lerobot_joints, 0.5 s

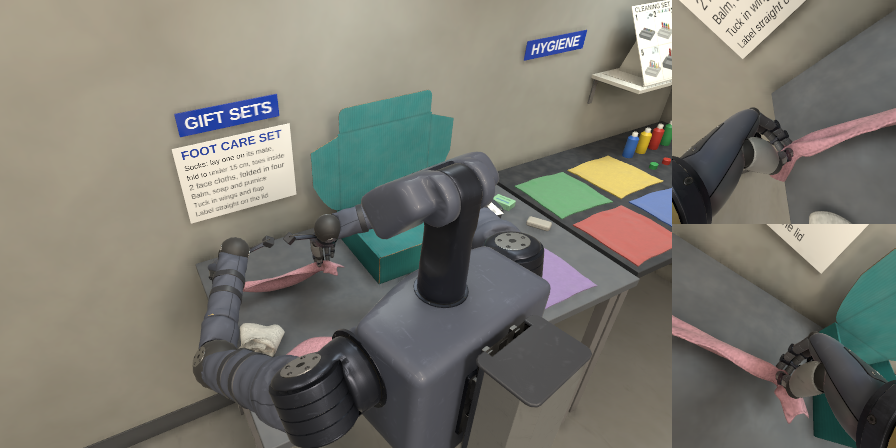R joints 80 31 -100 87 -135 73 -88, 636 -168 889, -1 0 -100, 91 -42 -1, 0, tips 16 44 122, 21 59 125, 4 57 124, -12 54 122, -27 56 109. L joints 57 11 -51 63 24 -69 37, 708 78 890, 0 1 -100, -100 4 0, 1, tips 17 -42 123, 21 -58 125, 4 -58 125, -13 -54 122, -28 -57 109. Torso joints 720. Base. Camera -282 430 1809, 66 -48 -58, -61 -79 -3
{"right_j1.pos": 80.4, "right_j2.pos": 31.1, "right_j3.pos": -99.7, "right_j4.pos": 86.5, "right_j5.pos": -135.4, "right_j6.pos": 73.3, "right_j7.pos": -87.6, "right_grip.pos": 0, "right_thumb_x.pos": 15.8, "right_thumb_y.pos": 44.1, "right_thumb_z.pos": 121.8, "right_index_x.pos": 21.1, "right_index_y.pos": 58.6, "right_index_z.pos": 124.7, "right_middle_x.pos": 3.8, "right_middle_y.pos": 57.0, "right_middle_z.pos": 124.4, "right_ring_x.pos": -12.4, "right_ring_y.pos": 54.5, "right_ring_z.pos": 121.9, "right_little_x.pos": -27.2, "right_little_y.pos": 56.2, "right_little_z.pos": 109.4, "left_j1.pos": 56.7, "left_j2.pos": 10.7, "left_j3.pos": -51.0, "left_j4.pos": 63.2, "left_j5.pos": 24.4, "left_j6.pos": -69.1, "left_j7.pos": 37.2, "left_grip.pos": 1, "left_thumb_x.pos": 16.5, "left_thumb_y.pos": -42.2, "left_thumb_z.pos": 122.6, "left_index_x.pos": 21.5, "left_index_y.pos": -58.3, "left_index_z.pos": 125.0, "left_middle_x.pos": 3.5, "left_middle_y.pos": -58.4, "left_middle_z.pos": 124.6, "left_ring_x.pos": -12.5, "left_ring_y.pos": -54.3, "left_ring_z.pos": 121.7, "left_little_x.pos": -27.5, "left_little_y.pos": -56.6, "left_little_z.pos": 109.5, "t1.pos": 720.0, "forward.pos": 0.0, "left.pos": 0.0, "turn_left.pos": 0.0}

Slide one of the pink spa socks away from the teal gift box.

{"right_j1.pos": 84.4, "right_j2.pos": 34.7, "right_j3.pos": -98.2, "right_j4.pos": 97.7, "right_j5.pos": -132.9, "right_j6.pos": 80.8, "right_j7.pos": -85.0, "right_grip.pos": 0, "right_thumb_x.pos": 16.7, "right_thumb_y.pos": 56.4, "right_thumb_z.pos": 116.9, "right_index_x.pos": 20.1, "right_index_y.pos": 48.6, "right_index_z.pos": 121.7, "right_middle_x.pos": 4.1, "right_middle_y.pos": 54.2, "right_middle_z.pos": 123.0, "right_ring_x.pos": -12.4, "right_ring_y.pos": 54.0, "right_ring_z.pos": 121.9, "right_little_x.pos": -27.1, "right_little_y.pos": 55.7, "right_little_z.pos": 109.4, "left_j1.pos": 56.5, "left_j2.pos": 16.0, "left_j3.pos": -50.4, "left_j4.pos": 78.2, "left_j5.pos": 26.4, "left_j6.pos": -79.7, "left_j7.pos": 40.4, "left_grip.pos": 0, "left_thumb_x.pos": 17.4, "left_thumb_y.pos": -55.8, "left_thumb_z.pos": 116.9, "left_index_x.pos": 20.7, "left_index_y.pos": -48.4, "left_index_z.pos": 121.4, "left_middle_x.pos": 4.2, "left_middle_y.pos": -54.7, "left_middle_z.pos": 123.0, "left_ring_x.pos": -12.5, "left_ring_y.pos": -54.1, "left_ring_z.pos": 121.7, "left_little_x.pos": -27.5, "left_little_y.pos": -55.6, "left_little_z.pos": 109.5, "t1.pos": 720.6, "forward.pos": 0.0, "left.pos": 0.0, "turn_left.pos": 0.0}
